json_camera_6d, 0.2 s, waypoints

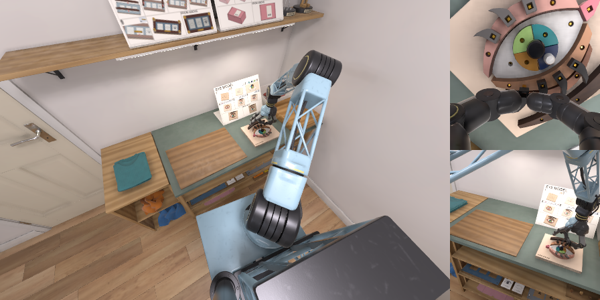R 316 -209 1191, 0 60 80, -98 -15 11, 5, tips 0 -16 158, 30 111 167, 0 12 160, -30 110 168. Camera 903, 0 -59 -81
{"arm": {"position": [0.316, -0.209, 1.191], "rotation": [-0.186, 0.786, -0.590, -0.983, -0.151, 0.109], "gripper": 0.005, "thumb": [0.000, -0.016, 0.158], "index": [0.030, 0.111, 0.167], "middle": [0.000, 0.012, 0.160], "ring": [-0.030, 0.110, 0.168]}}

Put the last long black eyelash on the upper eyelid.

{"arm": {"position": [0.316, -0.206, 1.195], "rotation": [-0.186, 0.779, -0.599, -0.982, -0.155, 0.104], "gripper": 0.000, "thumb": [0.000, -0.012, 0.156], "index": [0.030, 0.112, 0.167], "middle": [0.000, 0.005, 0.156], "ring": [-0.030, 0.110, 0.168]}}
